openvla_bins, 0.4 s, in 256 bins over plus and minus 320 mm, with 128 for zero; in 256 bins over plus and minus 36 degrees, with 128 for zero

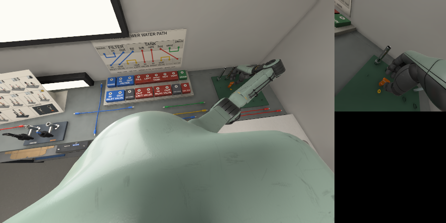R 486 -224 806, 0 41 91, -13 -90 41, 24, tips 19 35 149, 31 78 150, 8 78 150, -13 48 80. Base. Camera 1641, 0 -41 -91

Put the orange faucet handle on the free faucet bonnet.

128 128 131 128 128 128 53 128 128 128 128 128 128 128 128 128 128 128 128 128 128 128
